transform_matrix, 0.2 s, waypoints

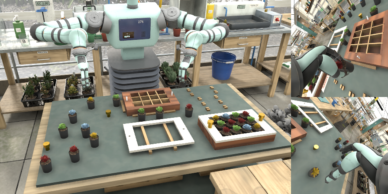R 498 -302 175, 0 0 -100, 100 0 0, 81, tips 13 -10 103, 18 89 104, 3 90 105. L 506 166 139, 0 1 -100, -81 59 0, 32, tips 13 -14 104, 18 -58 105, 3 -58 105. Base. Camera 1616 -262 699, -85 18 -49, 21 98 0
right matrix: 0.003 1.000 -0.003 0.498 1.000 -0.003 -0.003 -0.302 -0.003 -0.002 -1.000 0.175; gripper: 0.081; thumb: 0.013 -0.010 0.103; index: 0.018 0.089 0.104; middle: 0.003 0.090 0.105
left matrix: -0.592 -0.806 0.002 0.506 -0.806 0.592 0.008 0.166 -0.008 0.003 -1.000 0.139; gripper: 0.032; thumb: 0.013 -0.014 0.104; index: 0.018 -0.058 0.105; middle: 0.003 -0.058 0.105
base: 0.000 0.000 0.000

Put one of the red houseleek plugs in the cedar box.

left matrix: -0.660 -0.751 0.002 0.477 -0.751 0.660 -0.001 0.110 0.000 -0.002 -1.000 0.139; gripper: 0.017; thumb: 0.014 -0.023 0.103; index: 0.018 -0.053 0.104; middle: 0.004 -0.055 0.104
